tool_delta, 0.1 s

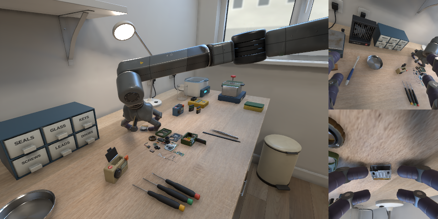R -92 342 671, 6 80 60, -100 1 9, 44, tips 22 -32 156, 22 32 156, -22 32 156, -22 -32 156. L -197 34 33, -43 48 77, 67 -40 62, 151, tips 22 88 176, 22 -88 176, -22 -88 176, -22 88 176. Camera 356, 0 37 93, 100 1 0

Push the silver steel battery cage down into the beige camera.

R501500501500500500499t500503500i500498500m500498500r500502500 L500500500
